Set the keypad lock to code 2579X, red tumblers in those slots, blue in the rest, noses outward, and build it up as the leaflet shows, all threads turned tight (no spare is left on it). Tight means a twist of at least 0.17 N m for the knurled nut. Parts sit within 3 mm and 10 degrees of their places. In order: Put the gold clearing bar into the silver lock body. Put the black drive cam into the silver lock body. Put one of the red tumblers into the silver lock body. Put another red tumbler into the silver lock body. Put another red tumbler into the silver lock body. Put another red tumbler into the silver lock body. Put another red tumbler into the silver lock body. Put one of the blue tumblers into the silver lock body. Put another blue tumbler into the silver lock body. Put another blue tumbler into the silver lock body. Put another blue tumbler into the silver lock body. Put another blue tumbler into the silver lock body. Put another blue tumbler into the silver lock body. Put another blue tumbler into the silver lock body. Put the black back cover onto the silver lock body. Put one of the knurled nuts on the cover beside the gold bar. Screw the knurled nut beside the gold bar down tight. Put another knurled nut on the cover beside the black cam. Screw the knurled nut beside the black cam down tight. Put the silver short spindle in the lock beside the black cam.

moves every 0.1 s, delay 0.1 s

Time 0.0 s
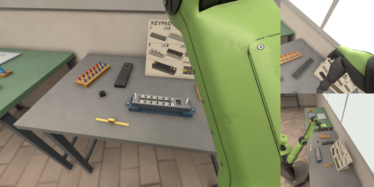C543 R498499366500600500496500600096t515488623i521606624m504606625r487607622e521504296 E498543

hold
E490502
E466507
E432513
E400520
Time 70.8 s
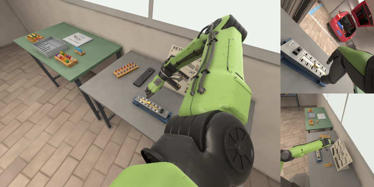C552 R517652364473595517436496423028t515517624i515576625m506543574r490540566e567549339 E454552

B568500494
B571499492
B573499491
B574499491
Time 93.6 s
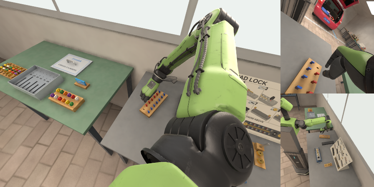C552 R511651354483598504433492426004t515533625i515560626m507544574r490540566e558545343 E454552

R500523500e500522500
R499525500e500523500
R499523501e500523500
R499516501e500518500
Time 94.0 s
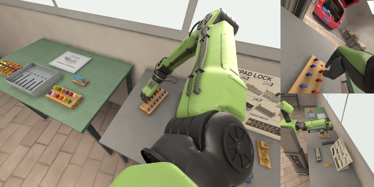C552 R512652354483598504433492426004t515533625i515560626m507544574r490540566e558545343 E454552

R499507500
hold
R500500499
hold
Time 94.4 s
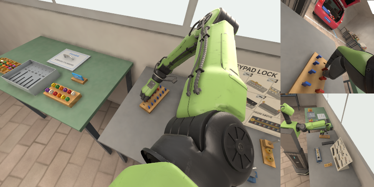C552 R511651354483598504433492426004t515533625i515560626m507544574r490540566e558545343 E454552

hold
Rt500505500i501495500
R500500500t500506500i501494500
Rt500506500i501494500
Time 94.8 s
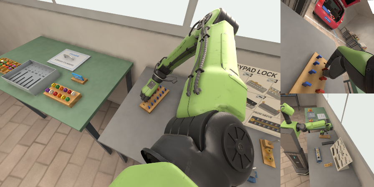C552 R511651354483598504433492426000t515536625i516558626m507544574r490540566e558545343 E454552

Rt500505500i501494500
Rt500502499i500497499
Rt501506498i501494498m500499499r500500499
Rt501508497i501492497m500500497r500500497
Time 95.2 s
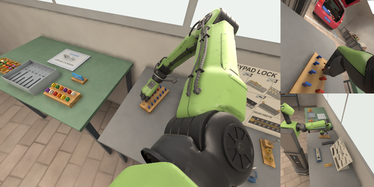C552 R511651354483598504433492426000t515538625i516554626m507544574r490540566e558545343 E454552

Rt500509497i501492497
Rm500500497r500500497
Rm500500497r500500497
R500496500t501508498m500500497e500496500
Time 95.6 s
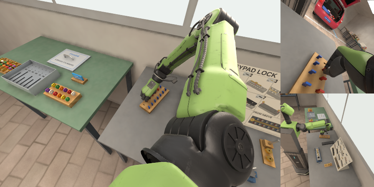C552 R511651354483598504433492426000t515540624i516554626m507544570r490541562e558545343 E454552

R500488500m500500497r500500497e500488500
R500479500e500481500
R500473499m500500497r500501498e500477500
R500472499e500476500
